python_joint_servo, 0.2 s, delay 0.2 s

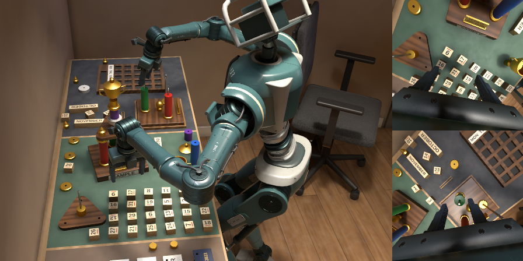R joints 88 23 -80 91 -106 93 63, 530 -66 187, 26 1 -97, 5 -100 1, 48. L joints 119 98 -118 123 -91 85 -15, 333 407 135, 11 -9 -99, -65 -76 0, 86. Torso joints 332. Base. Camera -309 1398 1202, 30 -74 -60, -91 -41 4
right.servo_j([1.531, 0.405, -1.390, 1.585, -1.847, 1.625, 1.092])
right.gripper.move(0.048)
left.servo_j([2.083, 1.713, -2.062, 2.144, -1.582, 1.485, -0.261])
left.gripper.move(0.086)
torso.move(0.332)
base.move(0.000, 0.000, 0.000)

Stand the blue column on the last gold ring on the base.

right.servo_j([1.517, 0.369, -1.376, 1.759, -1.767, 1.661, 1.078])
